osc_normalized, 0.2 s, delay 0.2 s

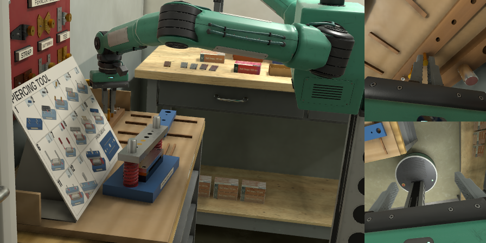R 411 -203 340, 0 1 -100, 0 -100 -1, 110. L 701 120 74, 0 0 -100, 85 52 0, 10. Base. Camera 253 1670 566, 13 -94 -31, -99 -16 6

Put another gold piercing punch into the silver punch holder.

[-0.009, -0.008, 0.002, 0.000, 0.000, 0.000, -1.00, 0.028, 0.016, 0.009, -0.068, 0.122, 0.002, 1.00, 0.000, 0.000, 0.000]
